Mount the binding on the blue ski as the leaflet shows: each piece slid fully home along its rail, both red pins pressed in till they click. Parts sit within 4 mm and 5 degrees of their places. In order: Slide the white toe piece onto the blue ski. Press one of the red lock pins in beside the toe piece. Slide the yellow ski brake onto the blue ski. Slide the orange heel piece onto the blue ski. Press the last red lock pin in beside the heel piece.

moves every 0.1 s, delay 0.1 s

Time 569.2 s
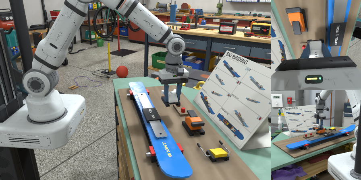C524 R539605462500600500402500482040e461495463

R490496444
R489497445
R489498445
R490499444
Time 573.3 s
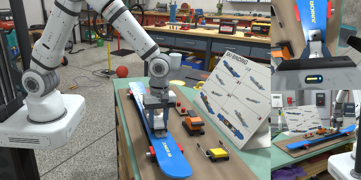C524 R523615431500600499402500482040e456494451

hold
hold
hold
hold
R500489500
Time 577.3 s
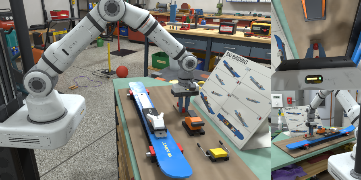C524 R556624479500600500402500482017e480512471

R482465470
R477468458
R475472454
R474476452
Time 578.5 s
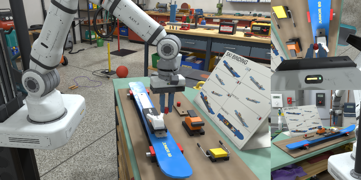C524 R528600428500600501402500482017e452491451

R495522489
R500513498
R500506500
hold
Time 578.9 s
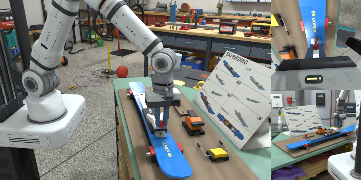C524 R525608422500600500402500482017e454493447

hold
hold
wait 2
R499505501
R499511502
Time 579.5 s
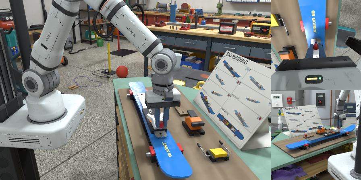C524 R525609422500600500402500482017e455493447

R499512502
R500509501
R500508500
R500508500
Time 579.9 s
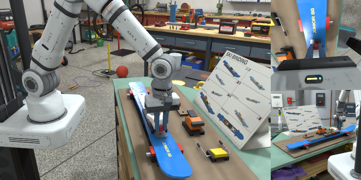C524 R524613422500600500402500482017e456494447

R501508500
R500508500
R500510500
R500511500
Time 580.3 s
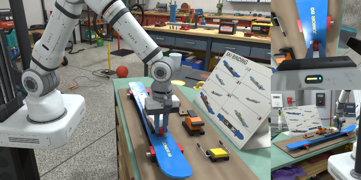C524 R524615422500600500402500482017e458495446

R500510500
hold
hold
R500503500
R500499501
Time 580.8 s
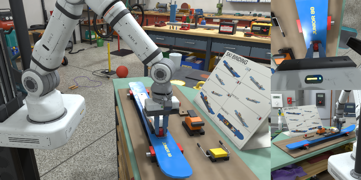C524 R524616422500600500402500482017e459496446

R500498501
hold
hold
R500499500500500500512
hold
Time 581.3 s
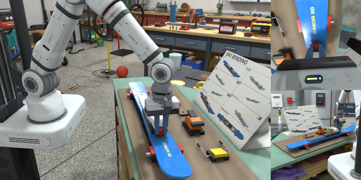C524 R524616422500600500402500482017e458496446

hold
R500500500
hold
hold
hold
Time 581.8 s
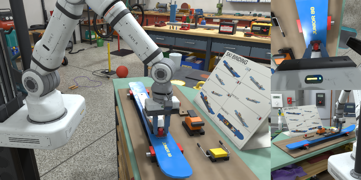C524 R524616422500600500402500482029e458496446

hold
R499490500
R502480499500500500528
R516476494
R532481488
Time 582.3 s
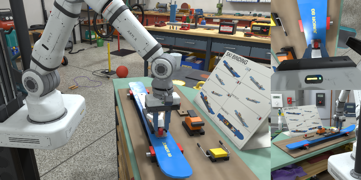C524 R525611422500600500402500482032e456494447

R544491483
R548497482
R548502482
R549505482
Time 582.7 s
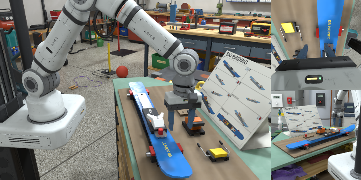C524 R543607415499600500402499482057e465501443

R548508482
R547510482
R544513483
R540517485
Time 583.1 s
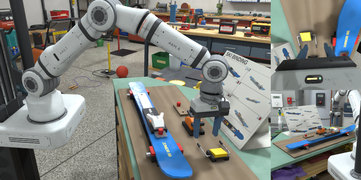C524 R562611408499600500402499482057e479515438

R527517490
R513515495
R503508499
R500504500
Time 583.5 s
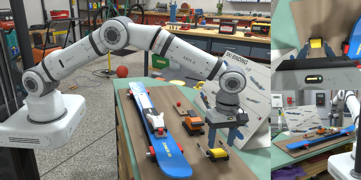C524 R572618404499600500402499482057e489529435

hold
hold
hold
R500508500
R500517500
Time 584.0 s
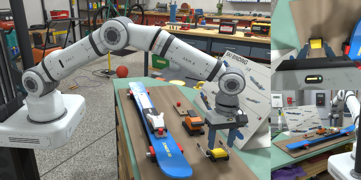C524 R572618404500600500402500482057e489530434

R500520500
R500515500500500500460
R500507500500500500460
R500503500500500500460
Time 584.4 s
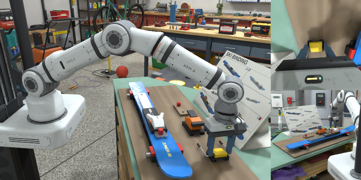C524 R572625404500600500402500482057e490532434

R500500500500500500460
R499500500500500500460
R500500500500500500490
R500500500500500500490
R500500500500500500490
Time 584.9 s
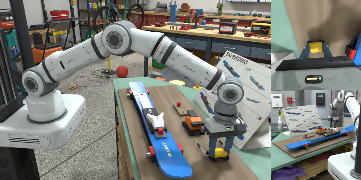C524 R572626404500600500402499482043e490533434

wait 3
R500487500
R498472502
R493458512
R485455524
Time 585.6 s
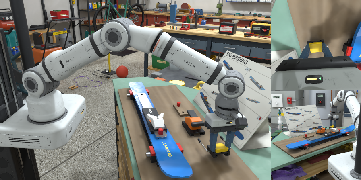C524 R571619405500600500402500482043e489530434

R479460536
R474469544
R472478549
R471483551
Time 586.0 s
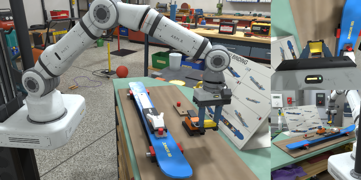C524 R563604420500600500402500482043e480514443

R470488551
R469491552
R469493552
R470494552
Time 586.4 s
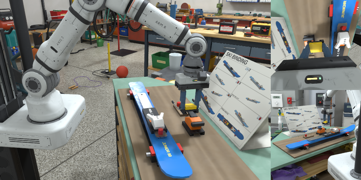C524 R551599441500600499402500482043e469502453

R470496552
R469498553
R469500553
R470501552501500500500
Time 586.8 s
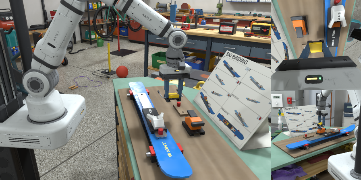C524 R538598463500600499402500482043e458494463

R470502552
R470503552
R470505553
R470506552
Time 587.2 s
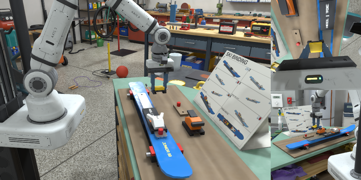C524 R526599484500600499402500482043e450489470

R470508552
R470510552
R471514550
R474517545
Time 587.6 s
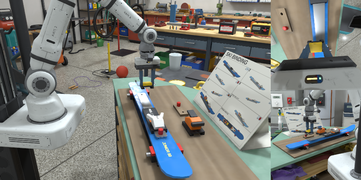C524 R514603506500600499402500482043e445488478

R482519532
R491518517
R497512506
hold
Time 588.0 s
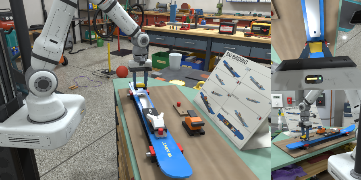C524 R508610517500600499402500482043e445489484

R500500500
hold
hold
R500500500
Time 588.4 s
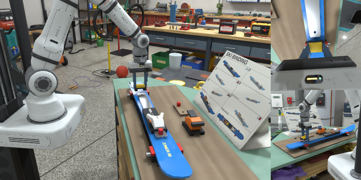C524 R508611517500600500402500482043e446490485

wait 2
R500505499
R500510499
R500512499
R500509498
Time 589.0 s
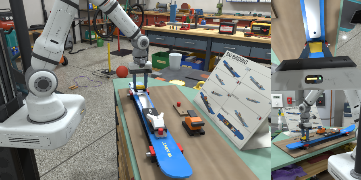C524 R508613517500600500402500482043e447490485

R500505497
R501501495
R502501492
R502501489
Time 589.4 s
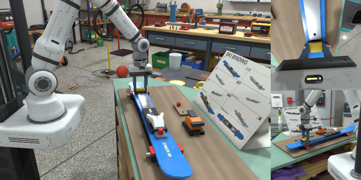C524 R508615516500600500402500482043e449491485

R503501484
R504500478
R506500470
R506500465
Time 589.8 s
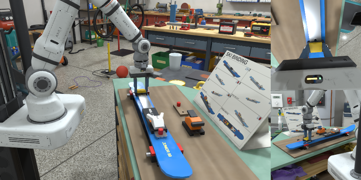C524 R509615510500600500402500482043e449491483

R507500462
R507500462
R507500461
R507500461
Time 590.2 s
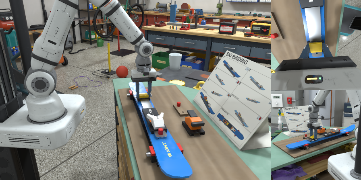C524 R511615495500600500402500482043e449490476

R507500462
R507500464
R506500471
R504500480
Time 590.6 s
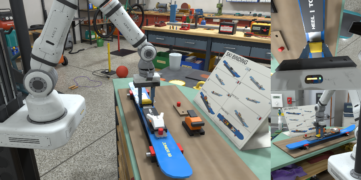C524 R514615479500600500402500482043e450489470

R502500488
R501500492
R501500496
R501500498
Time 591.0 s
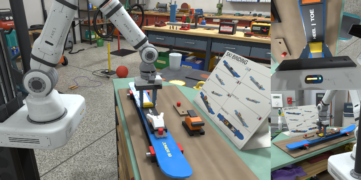C524 R515615473500600500402500482043e450490468

hold
hold
R501500499499500500512
hold
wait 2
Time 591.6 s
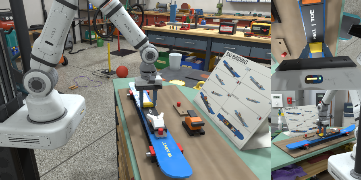C524 R515615473499600500402499482049e451490468

hold
hold
hold
R500490500
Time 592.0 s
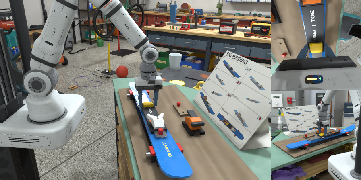C524 R516615473499600500402499482055e451490468

R503480498500500500513
R516474490
R531476482
R541483477500500500500
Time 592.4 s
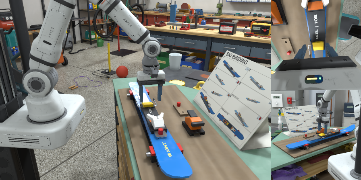C524 R520607470500600500402500482068e448488467

R544489475
R545494474
R546498474
R546502475
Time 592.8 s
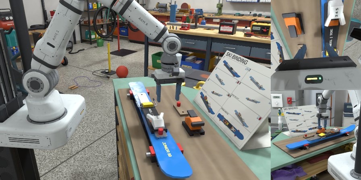C524 R538603460499600500402499482068e457493463

R545505475
R542509476
R537513478
R525514486
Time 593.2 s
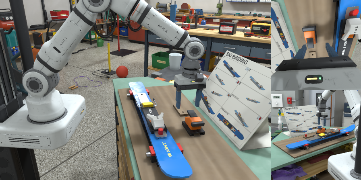C524 R556606450499600500402499482068e471503458

R512513493
R504508498
R501504500
R500501500
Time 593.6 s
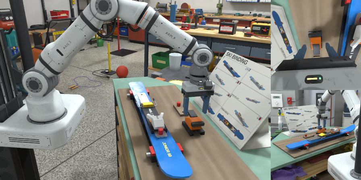C524 R561611447500600500402500482068e478509456

hold
hold
hold
R499512501
R499523501
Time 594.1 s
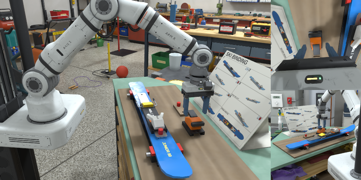C524 R561611447500600500402500482068e478509456

R499529501
R500526500
R500519500
R500513500500500500460
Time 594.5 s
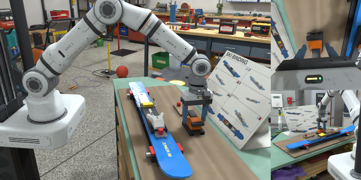C524 R560621447500600500402500482068e481513456

R500506500500500500460
R499502500500500500460
R499500500500500500460
R500500500500500500460
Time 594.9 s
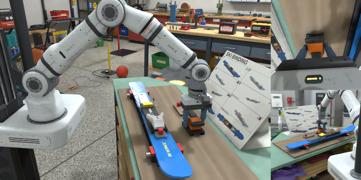C524 R560624447500600500402500482055e483514456

R500500500500500500460
R500500500500500499490
R500500500500500499490
R500500500500500500490
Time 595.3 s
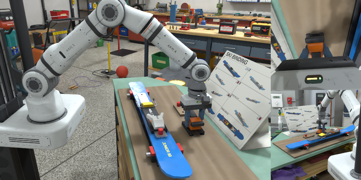C524 R560624447500600500402500482044e483514456

hold
hold
R499488501
R497475504
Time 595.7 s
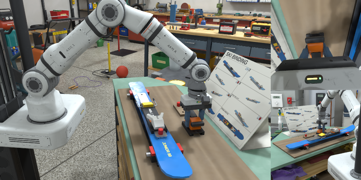C524 R560624447500600500402500482044e483514456

R488464516
R479462529
R472467539
R469474543
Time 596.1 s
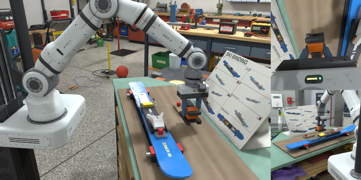C524 R556613453500600500402500482044e475507459

R467481545
R466485546
R466489547
R466491547
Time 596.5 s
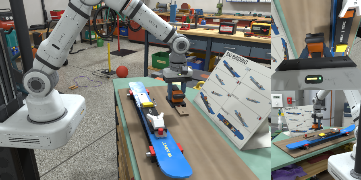C524 R543604471500600499402500482044e463497467

R466493548
R465495548
R465497548
R466498548
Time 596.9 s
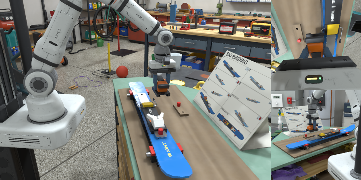C524 R529602491500600499402500482044e453491474

R466501547
R466504547
R467509546
R470514542501500500500
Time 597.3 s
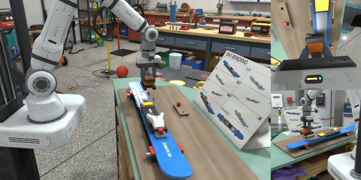C524 R515602510500600499402500482044e446489481

R480517528
R490517514
R497511505
hold
